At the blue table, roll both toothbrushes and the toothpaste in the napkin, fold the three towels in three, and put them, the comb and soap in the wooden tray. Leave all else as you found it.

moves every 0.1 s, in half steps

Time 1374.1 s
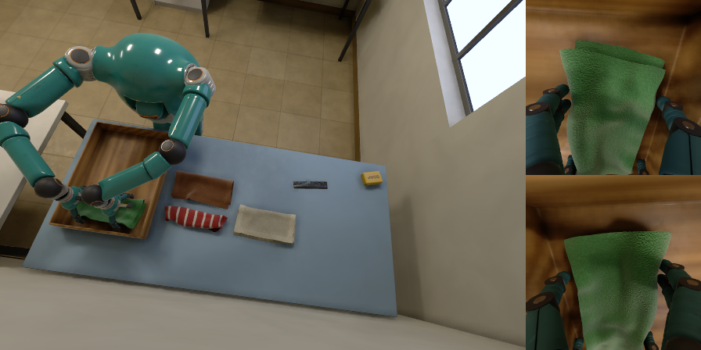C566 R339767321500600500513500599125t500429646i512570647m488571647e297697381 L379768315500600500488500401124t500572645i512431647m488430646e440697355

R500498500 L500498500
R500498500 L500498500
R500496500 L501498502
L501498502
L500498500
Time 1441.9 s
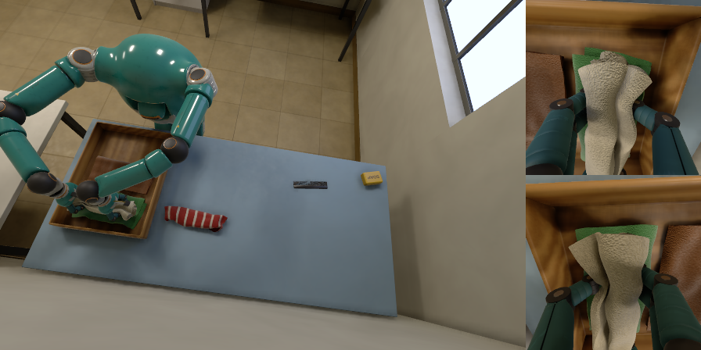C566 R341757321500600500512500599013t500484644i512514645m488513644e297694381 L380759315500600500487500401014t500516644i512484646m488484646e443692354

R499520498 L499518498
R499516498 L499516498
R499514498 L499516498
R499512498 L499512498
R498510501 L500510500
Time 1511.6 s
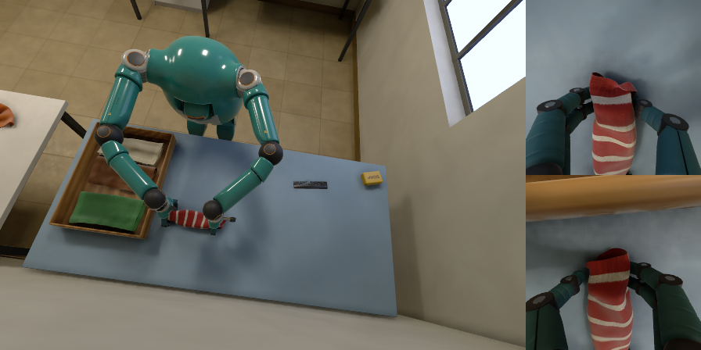C566 R426772315500600500516500599053t500451646i512521646m488520646e378706372 L479774306500600500484500401037t500527646i512472646m488473646e530698358

Ri500496500m500495500 Lt500495500i500504500
Ri500496500m500495500 Lt500495500i500504500m500505500
Ri500496500m500495500 Lt500495500i500504500
Ri500496500m500495500 Lt500494500i500504500m500505500
Ri500496500m500495500 Lt500494500i500504500m500505500
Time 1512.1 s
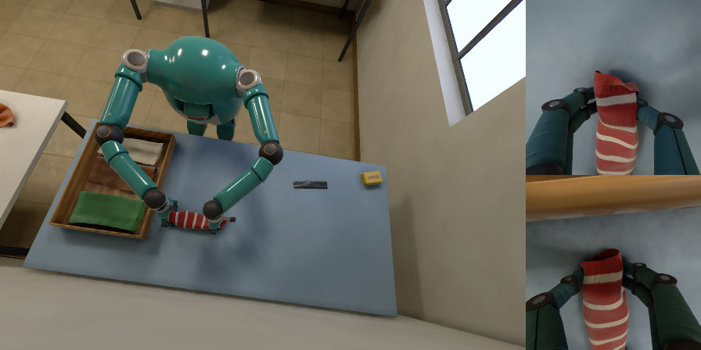C566 R426772315500600500516500599047t500451646i512515646m488514646e378706372 L479774306500600500484500401027t500522646i512477646m488478647e530698358

Ri500496500m500495500 Lt500494499i500504500m500505500
Ri500496500m500495500 Lt500494499i500504500m500505500
Ri500496500m500495500 Lt500494500i500504501m500505500
Ri500496500m500495500 Li500504500m500506500
Ri500496500m500495500 Lt500494500i500505500
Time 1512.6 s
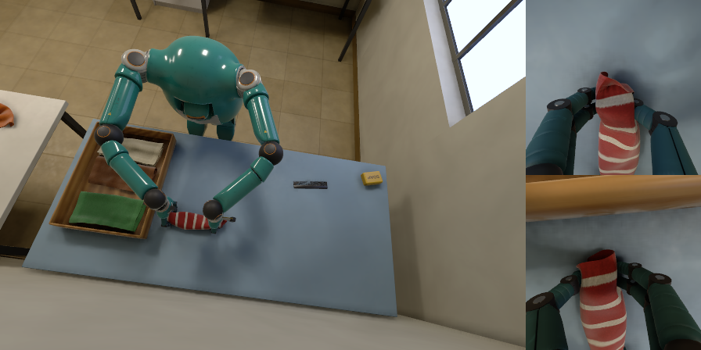C566 R425772315500600500516500599041t500451646i512509646m488507646e378706372 L479774306500600500484500401018t500517646i512481647m488482647e530698358

Ri500496500m500495500 Lt500493499i500506499m500507499
Ri500496500m500495500 Lt500497499i500506500m500507499
Ri500496500m500495500 Li500506500m500508499
Ri500496500 Li500506500
Ri500495500 Li500507499m500508499
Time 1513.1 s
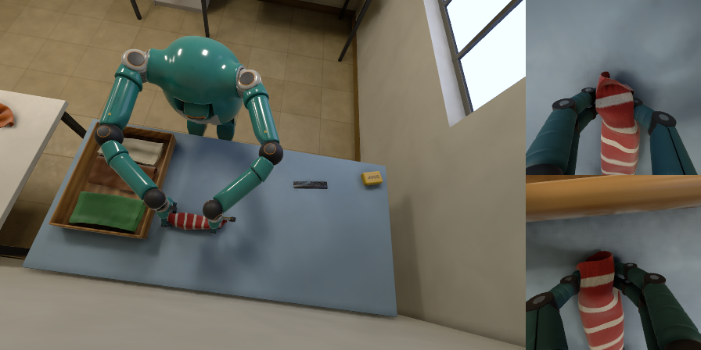C566 R425772315500600500516500599035t500451646i512504646m488501647e378706372 L479773306500600500484500401014t500517647i512485648m488486648e530698358

R499502498t500506500i500498499m500498499 L499504498i500508499m500508499
R499500498t500513500i500494497m500493497 Li500508499m500509499
Rt500519498i500491495m500489494 Li500508499m500503499
Rt500518497i500490495m500488494 Lt500494498i500505498m500506498
R500500500t500515497i500490496m500492496 Lt500487495i500509496m500511495
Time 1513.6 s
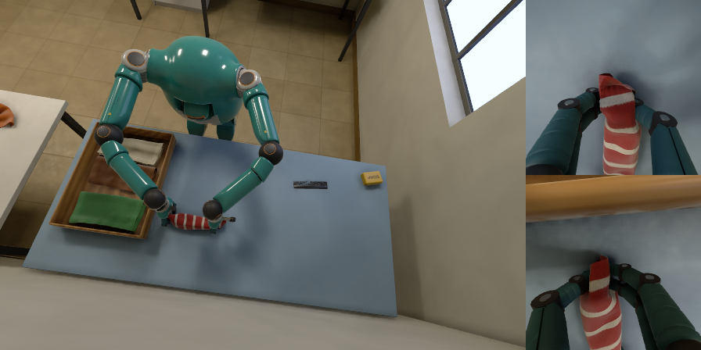C566 R425772315500600500516500599010t500467644i512495642m488493643e378706372 L479773306500600500484500401012t500518647i512490648m488488648e530698358

Rt500511498i500494498 Lt500481492i500513494m500515494
Lt500479491i500515493m500517493
Rt500507499 Li500513494
hold
hold
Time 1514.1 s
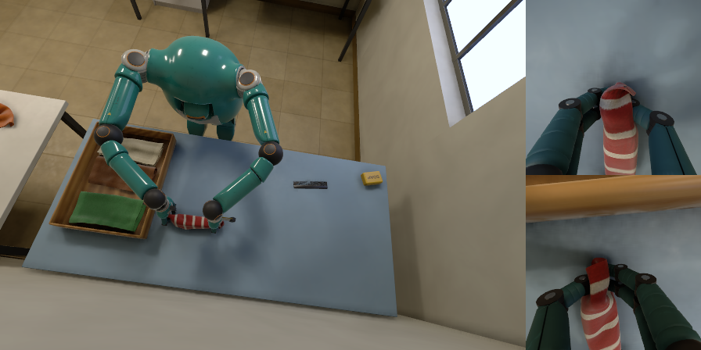C566 R425772315500600500516500599000t500474644i512491642m488490642e378706372 L479774306500600500484500401000t500511645i512494646m488493646e530698358

hold
hold
Rt500506498
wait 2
R500498500 L500496500
R500492500 L500492500
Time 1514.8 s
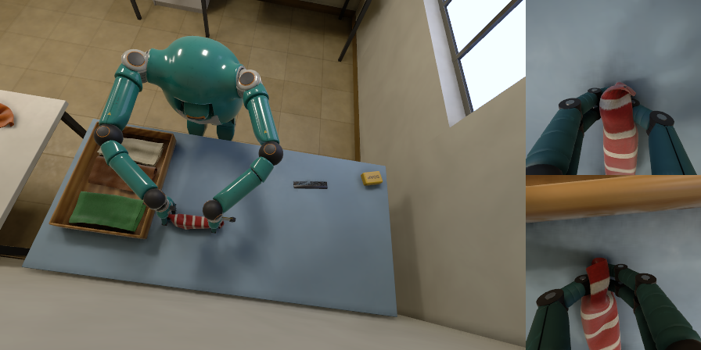C566 R425772315500600500516500599000t500474643i512491642m488491642e378706372 L479773306500600500484500401000t500511645i512494646m488494646e530698358

R501488502 L500488500
R501488502 L500486500
R501486502 L500486500
R501484502 L500484500
R499478503 L500478500
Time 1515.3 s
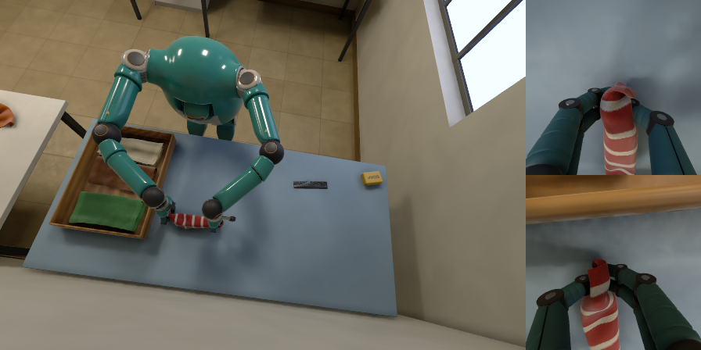C566 R425768315500600500516500599000t500474643i512491642m488491642e377704372 L479769306500600500484500401000t500511645i512494646m488493646e530696359

R499474504 L501474502
R501470504 L499470504
R500468506 L499468503
R500470506 L499472503
R499478504 L501478502
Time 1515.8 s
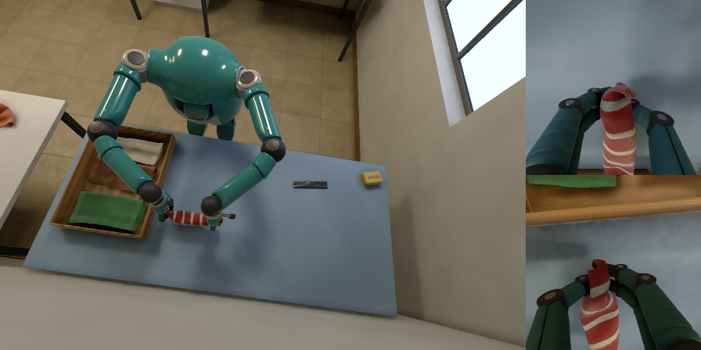C566 R425760317500600500516500599000t500475643i512491642m488491642e375700372 L479761307500600500484500401000t500511645i512494646m488494646e531693359

R501488502 L501486502
hold
hold
hold
hold
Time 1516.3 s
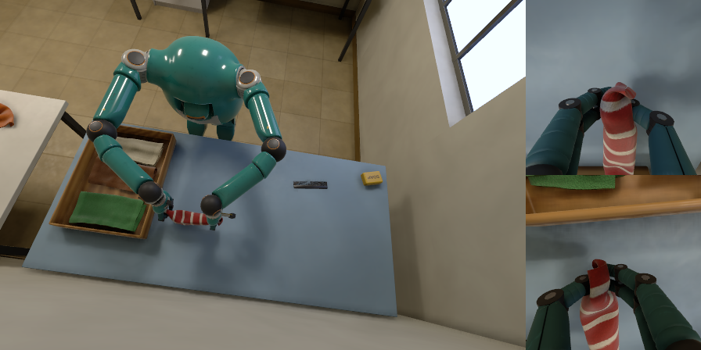C566 R425759317500600500516500599000t500475643i512491642m488491642e375699372 L479760307500600500484500401000t500511645i512494646m488494646e531692359

R498496501 L500498500
R497480503 L497482503
R494462506e491474503 L494462508
R491452512e485468505 L491450512
R490448514e483470506 L489446512
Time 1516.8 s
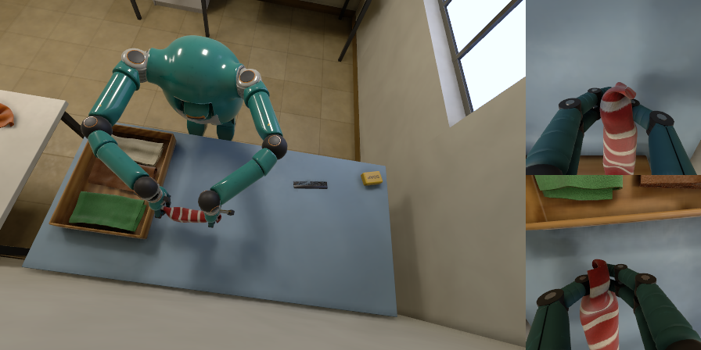C566 R424750319500600500516500599000t500475643i512491642m488491642e373694373 L477751309500600500484500401000t500511645i512494646m488494646e532688360

R488452515 L489452517
R486458515 L487458517
R480468522 L482470521
R473474526 L473476526
R465480533 L465478533
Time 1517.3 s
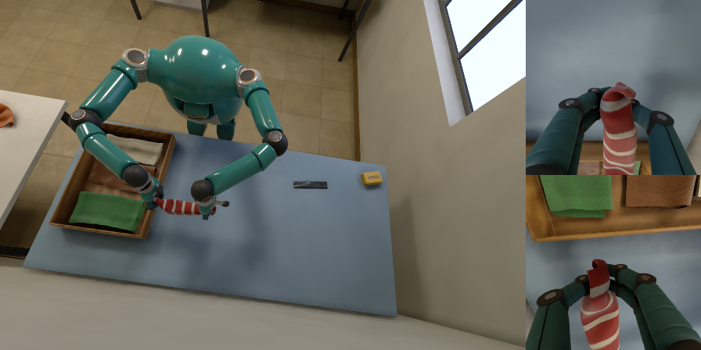C566 R418740325500600499516500599000t500475643i512491642m488491642e365689375 L472742315500600500484500401000t500511645i512494646m488494646e531683360

R458484538 L461482539
R453484542 L454484544e485484499
R452486544e443488531 L453488546e480482498
R451492547 L453492546
R451494547 L453494546
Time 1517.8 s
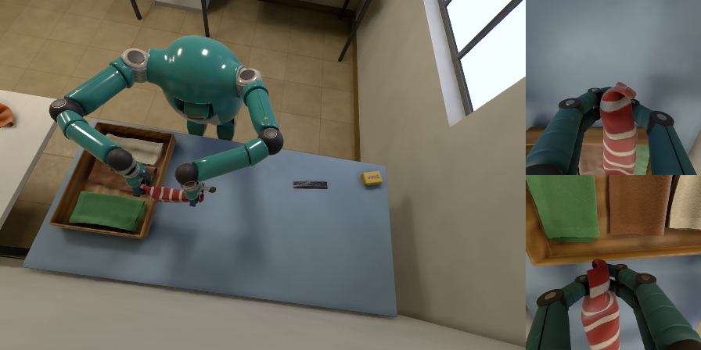C566 R407736335500600499516501599000t500475643i512491642m488491642e349687383 L460738325500600500484500401000t500511645i512494646m488494646e526678360

R450500545 L453500546
R451498543 L452498544
R454500544 L452500544
R452500544 L452500544
R448500546 L450500545
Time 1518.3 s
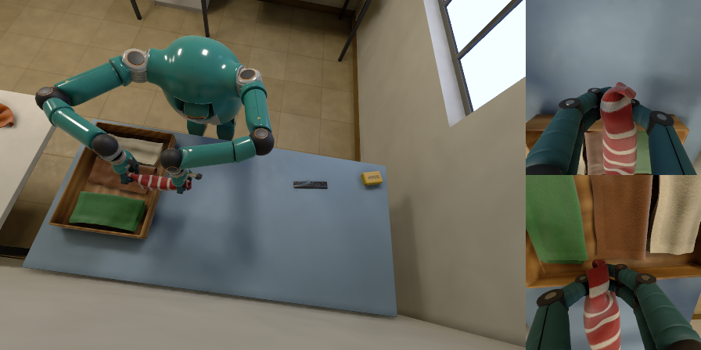C566 R391737349500600499516501599000t500475643i512491642m488491642e335687394 L445738339500600500484500401000t500511645i512494646m488494646e518678358

R448500546e453490555 L448500544
R448500546e460486554 L448500546
R447500548 L449500548
R447500548 L448498546
R447500548 L448500546
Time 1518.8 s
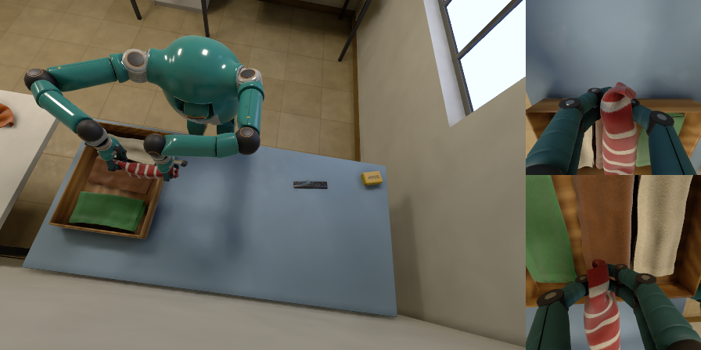C566 R377737362500600499516501599000t500475643i512491642m488491642e323684410 L430738351500600500484500401000t500511645i512494646m488494646e506677358

R449498548 L449500548
R450500550 L450502550
R450500550 L452500549
R452500549 L452500549
R454500550502500499500 L453500548
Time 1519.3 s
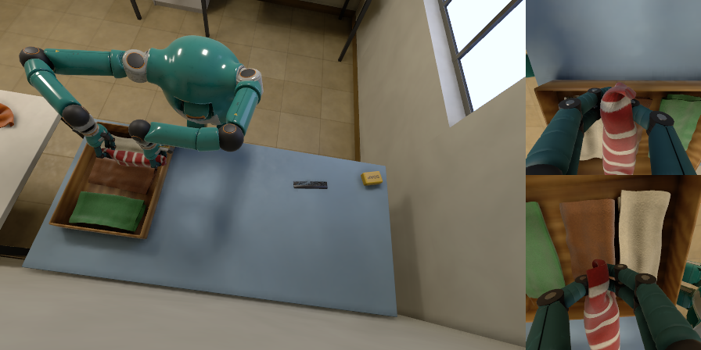C566 R363737375500600500516500599000t500475643i512491642m488491642e315679431 L416738365500600500484500401000t500511645i512494646m488494646e492676360

R454500550 L456500549
R452504555 L453504555
R452508562 L453508559
R452514563 L452514563
R456520562 L456520562500500500500
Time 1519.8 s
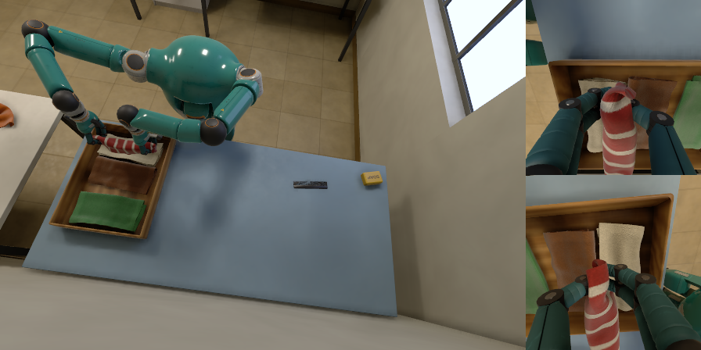C566 R349739391500600500516500599000t500475643i512491642m488491642e315672454 L402741380500600500484500401000t500511645i512494646m488494646e477676364

R464522553e516480571 L464524553
R472526542500502500500e514490552 L472526542e462506518
R482532528 L484534527
R490538519 L491538516
R495540510 L495540510
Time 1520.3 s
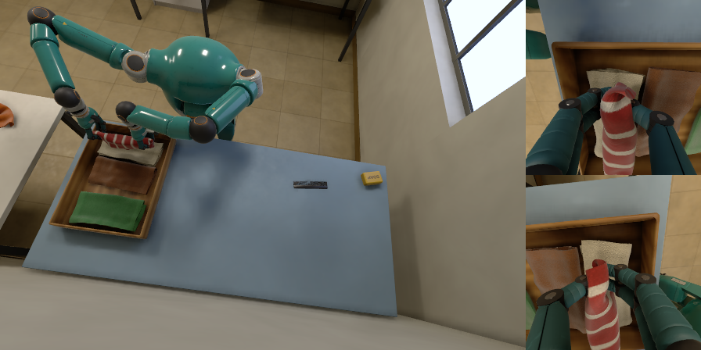C566 R343748400500600500517500599000t500475643i512491642m488491642e318668467 L397750389500600500484500401000t500511645i512494646m488494646e468679368

R496534508 L496534508
R499520504 L498520505
hold
R500500500 L502500499
hold
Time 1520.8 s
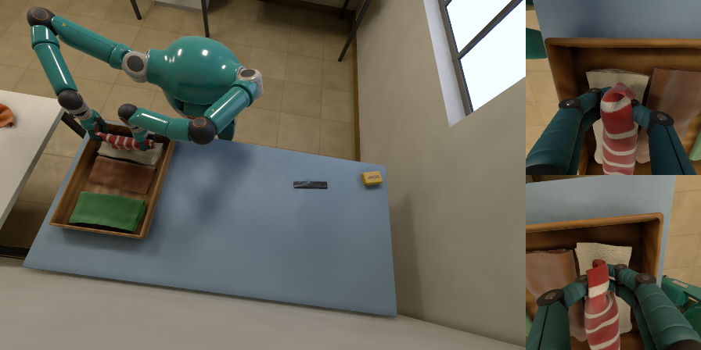C566 R343752401500600500517500599000t500475643i512491642m488491642e318668466 L396753390499600500484500401000t500511645i512494646m488494646e467682368

hold
hold
R500508500 L500508500
R499518498 L499518498
R499524498 L499524498
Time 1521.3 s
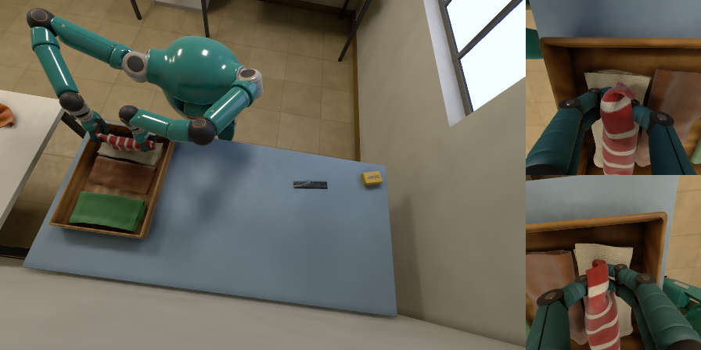C566 R343754401500600500517500599000t500475643i512491642m488491642e317668465 L396756390500600500484500401000t500511645i512494646m488494646e467683368

R499526498 L499526498
R499526498 L499526498
R501524497 L499524496
R501520497 L501520496
R499518496 L501518496
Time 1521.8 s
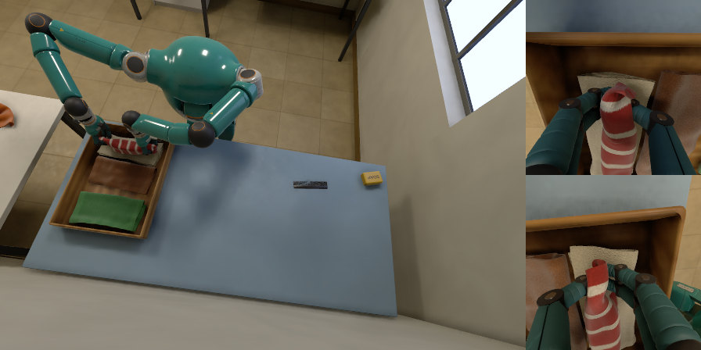C566 R343761400500600500517500599000t500475643i512491642m488491642e316670462 L396762389500600500484500401000t500511645i512494646m488494646e466687368

R499516496 L499516498
R501516497 L499516496
R499514498 L499514496
R499514496 L499514498
R499512498 L499512498
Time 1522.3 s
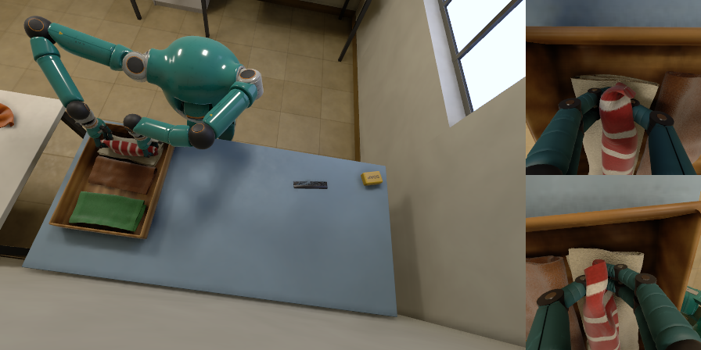C566 R343765399500600500517500599000t500475643i512491642m488490642e315672459 L396767388500600500484500401000t500511645i512494646m488494646e466689368

R499508498 L499508498
R499504498 L501504497
hold
hold
hold
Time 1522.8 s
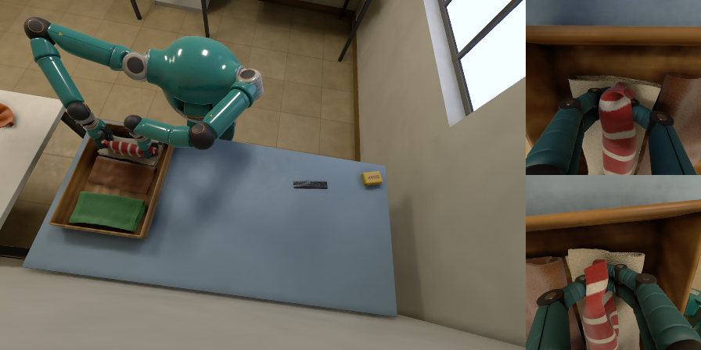C566 R343766399500600500517500599000t500475643i512491642m488490642e315672458 L396767388499600500484500401000t500511645i512494646m488494646e466690368

Rm500498499
Rt500505500i500503501m500503501 Lt500490495i500507496m500507496
R499500498t500505501i500515504m500516504 Lt500499499i500497499m500497499
Rt500505502i500525505m500524505 Lt500508500i500489500m500489500
Ri500524504m500526504 Lt500510501i500488501m500488501
Rm500521502 Lt500510501i500489501m500489501
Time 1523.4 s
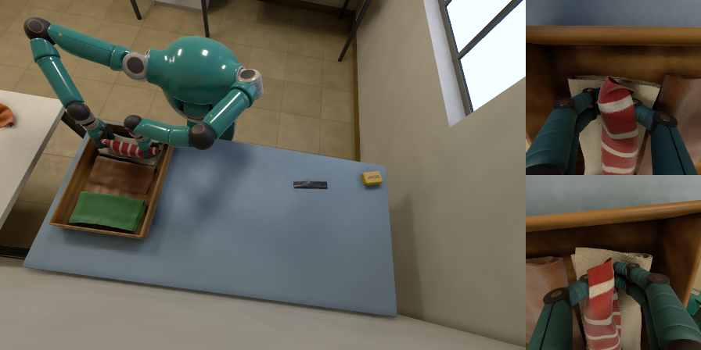C566 R343766399500600500517500599014t500480645i512511646m488510646e315672458 L396767388500600500484500401014t500516645i512486646m488486646e466690367

Rm500514501 Lt500504501i500495501m500495501
Rm500505500
Rm500501500
Rm500498500
Rm500498500 L498498501
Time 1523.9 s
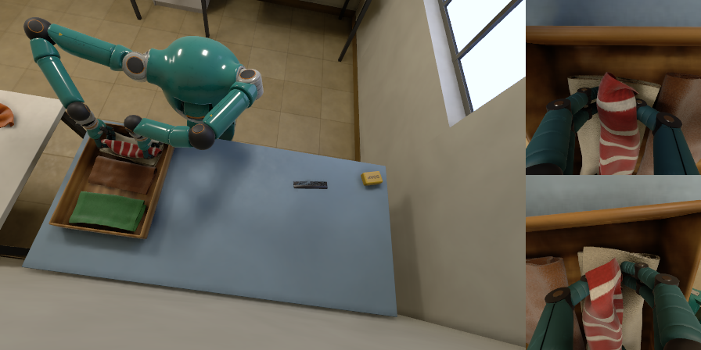C566 R343766399500600500517500599023t500480645i512518647m488521646e315672458 L396767388500600500484500401023t500521646i512481647m488480647e466690367

R499498498
R499498496 L500498500
R499498496
R501498497t500497500i500503500m500502500 L499498498t500502500i500498500m500498500
R501498497t500489500i500512500m500510500 L499498498t500510500i500490500m500490500
